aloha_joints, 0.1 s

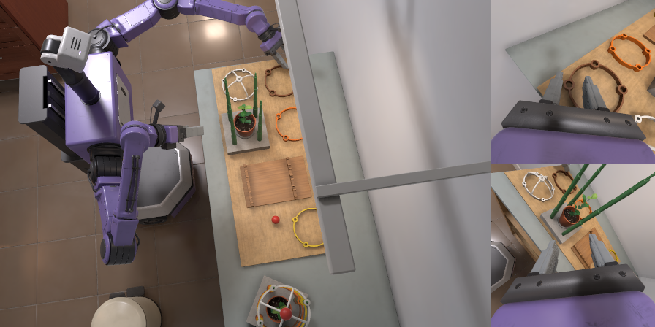R joints 152 76 85 136 77 96 -35, 379 -188 275, 71 26 -65, 69 -39 61, 60. L joints 96 32 81 57 117 45 -51, 762 134 60, 55 -61 -57, -74 -67 0, 39. Torso joints 612. Base. Camera 498 -697 1477, 2 30 -95, 99 -14 -2
[1.672, 0.557, 1.413, 0.998, 2.044, 0.786, -0.885, 0.42, 2.644, 1.319, 1.484, 2.376, 1.343, 1.673, -0.610, 0.64, 0.612, 0.000, 0.000, 0.000]

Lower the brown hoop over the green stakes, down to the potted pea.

[1.662, 0.547, 1.417, 0.978, 2.047, 0.779, -0.891, 0.42, 2.660, 1.371, 1.522, 2.364, 1.392, 1.671, -0.242, 0.64, 0.612, 0.000, 0.000, 0.001]
